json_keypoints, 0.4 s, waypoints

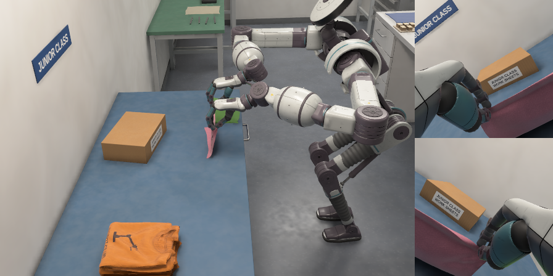R 721 180 933, 42 0 -91, 91 0 42, 0, tips 21 53 151, 30 68 154, 6 67 153. L 718 410 940, 42 0 -91, -91 1 -42, 0, tips 23 -51 151, 31 -68 154, 6 -64 152. Base. Camera 682 2127 1892, 4 -86 -51, -100 -2 -4
{"right": {"points": [671.1, 180.8, 1042.0, 712.0, 180.5, 928.8, 730.2, 180.4, 937.1], "thumb": [21.4, 52.5, 151.0], "index": [29.9, 67.8, 153.6], "middle": [6.0, 66.8, 152.5]}, "left": {"points": [668.5, 410.2, 1049.4, 709.4, 410.1, 936.2, 727.6, 409.9, 944.5], "thumb": [23.0, -51.0, 151.4], "index": [30.7, -68.2, 153.8], "middle": [5.7, -63.5, 151.8]}, "base": [0.0, 0.0, 0.000]}

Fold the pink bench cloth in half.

{"right": {"points": [685.0, 184.2, 1036.0, 726.0, 183.8, 922.8, 744.1, 183.8, 931.1], "thumb": [24.6, 71.7, 143.0], "index": [29.3, 54.3, 148.3], "middle": [6.5, 63.5, 150.5]}, "left": {"points": [675.7, 413.9, 1048.1, 716.7, 413.8, 934.9, 734.9, 413.6, 943.2], "thumb": [24.3, -69.6, 144.1], "index": [29.4, -53.0, 147.5], "middle": [6.2, -61.5, 150.9]}, "base": [0.0, 0.2, 0.000]}
